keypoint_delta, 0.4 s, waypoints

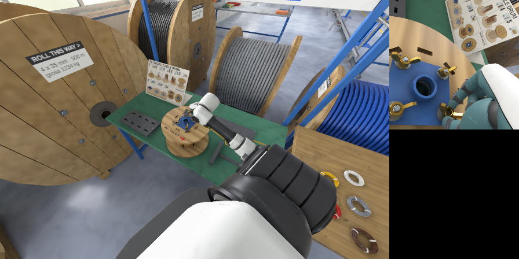R -1 562 537, 0 100 3, -47 -3 88, 4, tips 14 33 124, 16 59 125, 7 44 66, -10 42 59, -21 41 53. Base. Head -41 51. Camera 1546, 0 78 63, 100 0 0

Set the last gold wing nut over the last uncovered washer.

R500500500504501492496501507t500492500i499509500m500500500r500500500l500500500 B500500500
